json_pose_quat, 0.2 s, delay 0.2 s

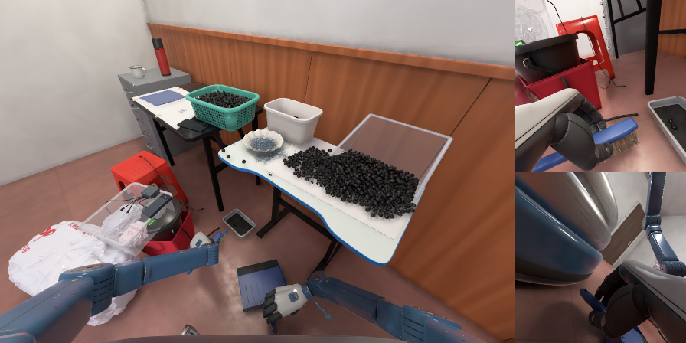R 397 -71 56, -13 50 -85, -31 80 52, 20, tips 24 44 176, 30 86 178, 5 85 177, -17 84 172, -39 84 155. L 736 271 104, 35 -14 -93, -52 -85 -7, 30, tips 22 -37 177, 29 -89 178, 6 -88 178, -18 -87 173, -39 -85 155. Head 0 40. Camera 140 0 1159, 76 0 -65, 0 -100 0
{"right": {"position": [0.397, -0.071, 0.056], "rotation": [0.021, 0.167, -0.948, -0.269], "gripper": 0.020, "thumb": [0.024, 0.044, 0.176], "index": [0.030, 0.086, 0.178], "middle": [0.005, 0.085, 0.177], "ring": [-0.017, 0.084, 0.172], "little": [-0.039, 0.084, 0.155]}, "left": {"position": [0.736, 0.271, 0.104], "rotation": [0.020, 0.943, -0.272, 0.191], "gripper": 0.030, "thumb": [0.022, -0.037, 0.177], "index": [0.029, -0.089, 0.178], "middle": [0.006, -0.088, 0.178], "ring": [-0.018, -0.087, 0.173], "little": [-0.039, -0.085, 0.155]}, "head": [0.000, 0.699]}

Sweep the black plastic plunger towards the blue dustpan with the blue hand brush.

{"right": {"position": [0.394, -0.084, 0.053], "rotation": [0.047, 0.224, -0.936, -0.268], "gripper": 0.005, "thumb": [0.022, 0.075, 0.165], "index": [0.029, 0.067, 0.171], "middle": [0.006, 0.079, 0.174], "ring": [-0.018, 0.082, 0.172]}, "left": {"position": [0.770, 0.270, 0.089], "rotation": [-0.006, 0.969, -0.156, 0.191], "gripper": 0.015, "thumb": [0.021, -0.071, 0.166], "index": [0.029, -0.069, 0.171], "middle": [0.006, -0.079, 0.174], "ring": [-0.017, -0.083, 0.171], "little": [-0.039, -0.084, 0.155]}}
